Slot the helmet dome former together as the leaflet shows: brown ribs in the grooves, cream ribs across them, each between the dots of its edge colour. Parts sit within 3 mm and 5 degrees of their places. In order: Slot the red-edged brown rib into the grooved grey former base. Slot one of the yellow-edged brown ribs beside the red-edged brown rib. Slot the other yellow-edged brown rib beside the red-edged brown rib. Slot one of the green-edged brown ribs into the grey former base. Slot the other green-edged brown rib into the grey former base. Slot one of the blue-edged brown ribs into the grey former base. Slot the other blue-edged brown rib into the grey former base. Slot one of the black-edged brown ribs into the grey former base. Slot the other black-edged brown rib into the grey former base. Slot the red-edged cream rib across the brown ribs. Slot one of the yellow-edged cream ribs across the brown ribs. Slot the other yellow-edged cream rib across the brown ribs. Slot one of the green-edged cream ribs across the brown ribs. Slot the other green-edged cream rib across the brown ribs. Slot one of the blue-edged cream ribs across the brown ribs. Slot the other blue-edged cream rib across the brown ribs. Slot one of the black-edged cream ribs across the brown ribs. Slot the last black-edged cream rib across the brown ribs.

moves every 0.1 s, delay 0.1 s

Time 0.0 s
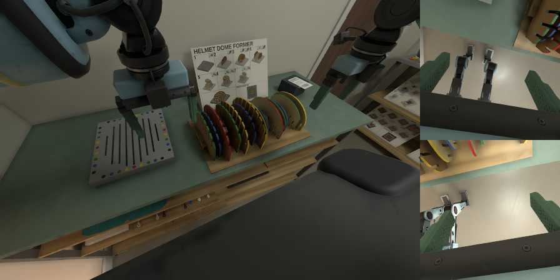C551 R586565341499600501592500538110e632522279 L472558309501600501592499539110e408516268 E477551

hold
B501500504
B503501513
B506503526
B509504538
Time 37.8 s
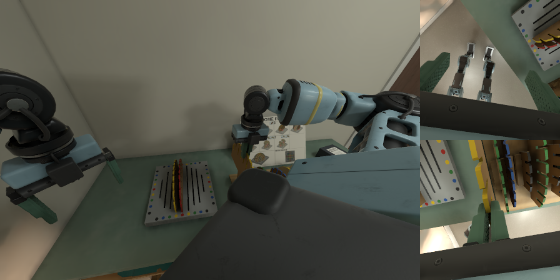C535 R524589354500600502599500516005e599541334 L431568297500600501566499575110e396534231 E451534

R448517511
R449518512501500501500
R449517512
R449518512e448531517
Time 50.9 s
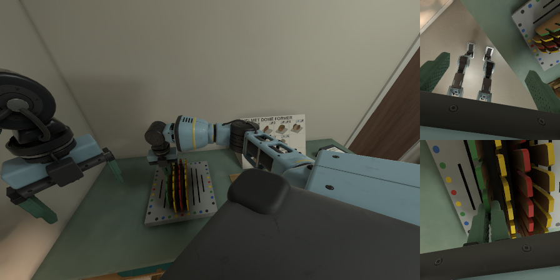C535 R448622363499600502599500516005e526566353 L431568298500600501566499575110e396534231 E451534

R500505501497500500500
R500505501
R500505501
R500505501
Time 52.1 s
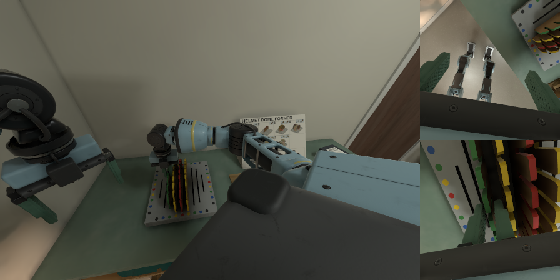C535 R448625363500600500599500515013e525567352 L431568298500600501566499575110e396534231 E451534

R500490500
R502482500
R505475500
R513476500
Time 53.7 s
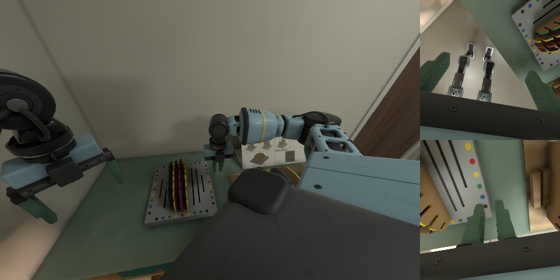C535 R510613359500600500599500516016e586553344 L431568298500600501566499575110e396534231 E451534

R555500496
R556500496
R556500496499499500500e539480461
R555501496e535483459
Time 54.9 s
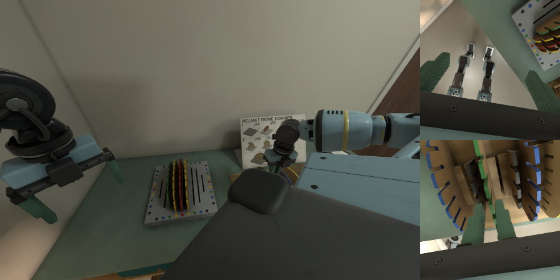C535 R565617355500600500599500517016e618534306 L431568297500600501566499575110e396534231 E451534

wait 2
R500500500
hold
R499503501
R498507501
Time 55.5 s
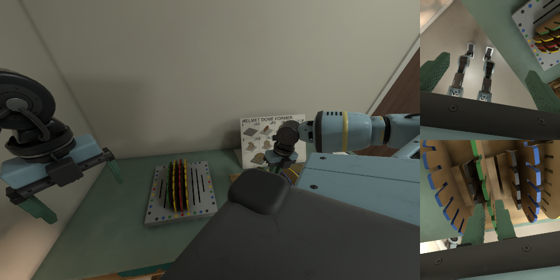C535 R564618355500600500599500517016e618534306 L431568297500600501566499575110e396534231 E451534

R498513501
R500519501
R500518500
R500512500
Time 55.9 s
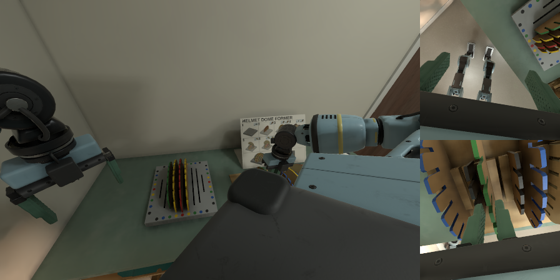C535 R564624356500600500599500517016e616535309 L431568297500600501566499575110e396534231 E451534

R500506500
Re501504500
hold
R500499500500499500484
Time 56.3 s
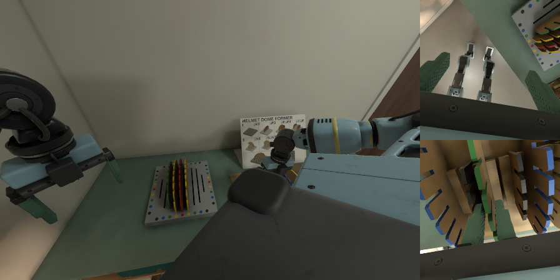C535 R564626356500600500599500517016e616537310 L431568298500600501566499575110e396534231 E451534

hold
hold
R500500500
hold
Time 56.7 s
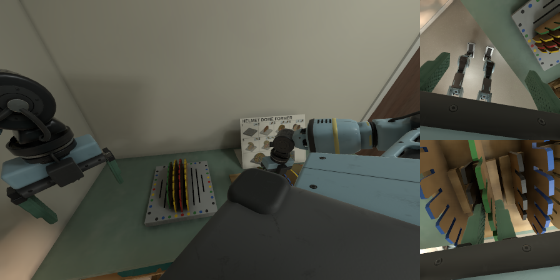C535 R564626356500600500598500517015e616537310 L431568298500600501566499575110e396534231 E451534

hold
hold
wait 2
R500496500
R500491500
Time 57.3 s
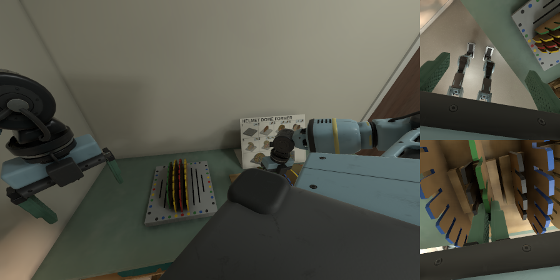C535 R564626356500600500598500517005e616537310 L431568298500600501566499575110e396534231 E451534

R500482500
R499471500
R499460501
R500454501e505497486
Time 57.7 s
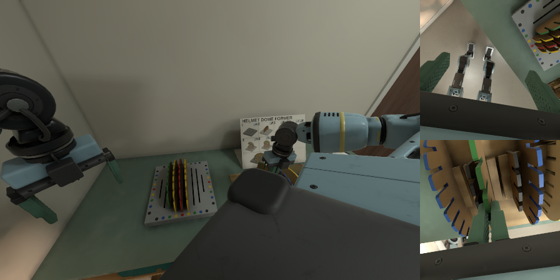C535 R564611356500600500598500517005e618534306 L431568298500600501566499575110e396534231 E451534

R499453501e505498488
R497458501e502498494
R491466501501501500500e500499501
R484475499
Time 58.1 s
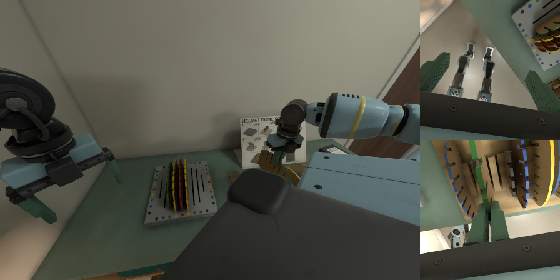C535 R562596356500600501599500517005e619533303 L431568297500600501566499575110e396534231 E451534

R473484497
R463492496
R454497495
R449500493501500501500
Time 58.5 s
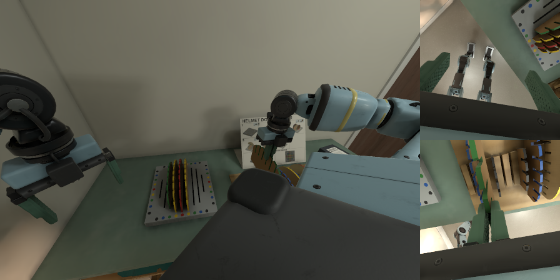C535 R545591354500600501599500516005e614535314 L431568298500600501566499575110e396534231 E451534

R447503495
R446505499
R447510505501500500500
R449514511
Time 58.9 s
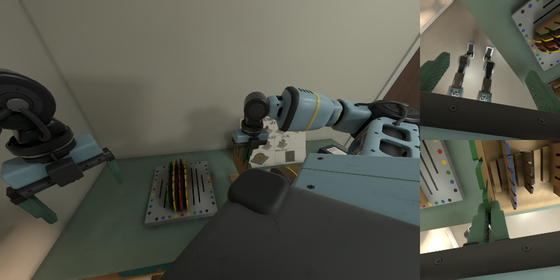C535 R524593354500600502599500516005e600544333 L431568298500600501566499575110e396534231 E451534

R450516513
R450516514501500501500
R450516514e454523525
R450516514501501501500
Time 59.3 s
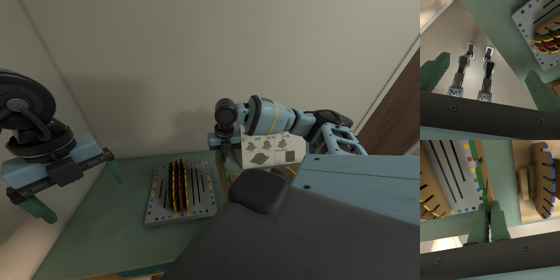C535 R500601360499600503599500516005e579556347 L431568298500600501566499575110e396534231 E451534

R450516515
R452517514501500500500
R456517513
R462517511
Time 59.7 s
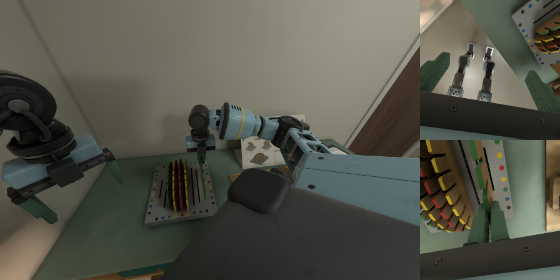C535 R482608365499600503599500515005e559564353 L431569298500600501566499575110e396534231 E451534

R474519508501500501500
R485520505
R494517503
R498511502
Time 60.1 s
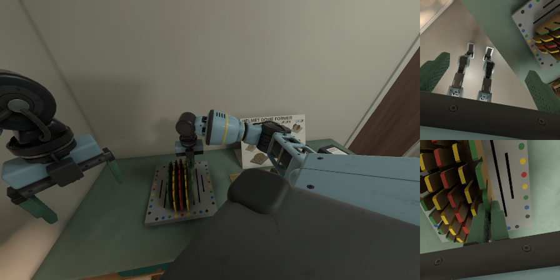C535 R474616368498600504599501515005e551569353 L431569298500600501566499575110e396534231 E451534

R500505501
hold
hold
hold
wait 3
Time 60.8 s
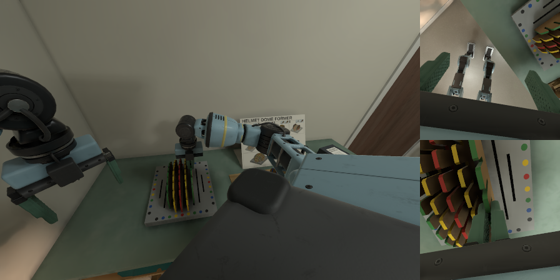C535 R474617368498600504599501515005e551569353 L431569298500600501566499575110e396534231 E451534

hold
R500500500
R500503499500500499500
R500505499
R499505499
R499505500e500498501
R500504499
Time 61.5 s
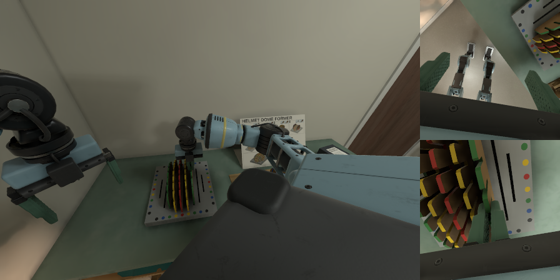C535 R474619368499600504599500515005e551569353 L431569298500600501566499575110e396534231 E451534

R501503497
R501501496500499500500
R501502496
R501503499498500499500
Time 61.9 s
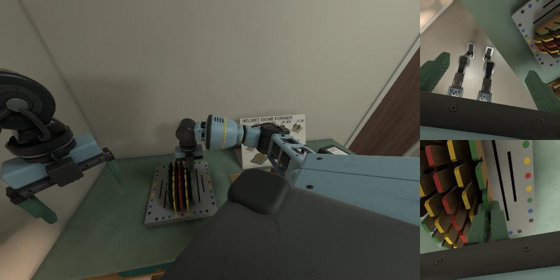C535 R474620367499600504599501516005e552569353 L431568298500600501566499575110e396534231 E451534

R500505500497500499500
R500505501497500499500
R500505501497500499500
R500505501497500499500
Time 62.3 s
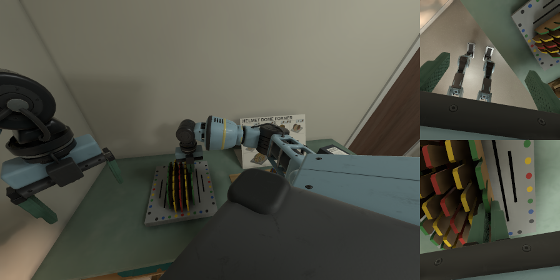C535 R474622367499600502599501515005e551570353 L431568298500600501566499575110e396534231 E451534

R500505501
R500505500
R501504500
R501504500
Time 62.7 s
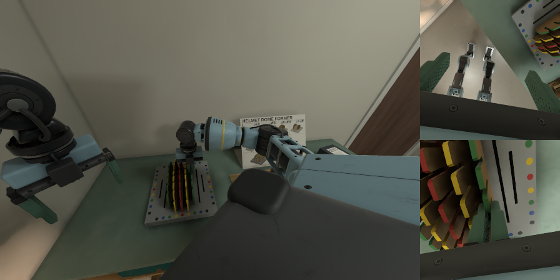C535 R474624368500600500599501515005e550571353 L431568298500600501566499575110e396534231 E451534

hold
hold
R500500500500500499510
R500501500500500499508
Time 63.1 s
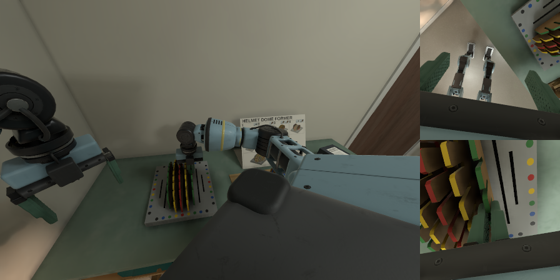C535 R474625368499600499599501515005e550571353 L431568298500600501566499575110e396534231 E451534

hold
R500500500
hold
R500497500
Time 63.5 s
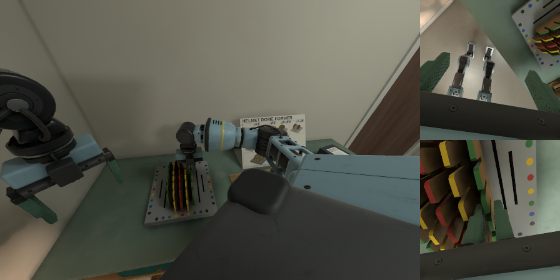C535 R474625368500600499599500515013e550571353 L431568298500600501566499575110e396534231 E451534

R500493500
R501486500500500501503
R504478499
R510476498500500500500
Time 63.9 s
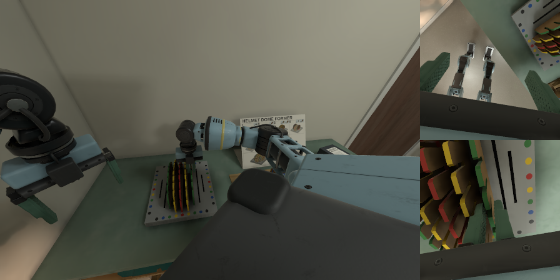C535 R474621368499600499599501516016e551569353 L431568298500600501566499575110e396534231 E451534

R517480496
R527487494
R536495492
R544501490
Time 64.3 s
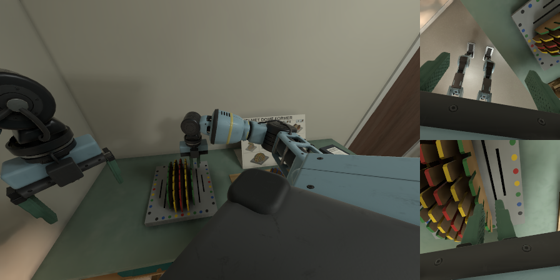C535 R486613365500600500599500516016e562565352 L431568298500600501566499575110e397534231 E451534

R548502489
R550502489
R551503489
R551503489499499500500
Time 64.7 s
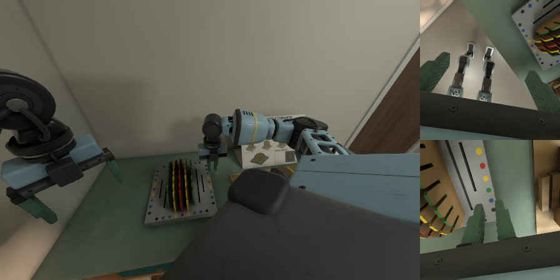C535 R504614361500600500599500516016e583557345 L431568298500600501566499575110e396534231 E451534

R551502488
R550502488
R550502489e537468467
R546503490
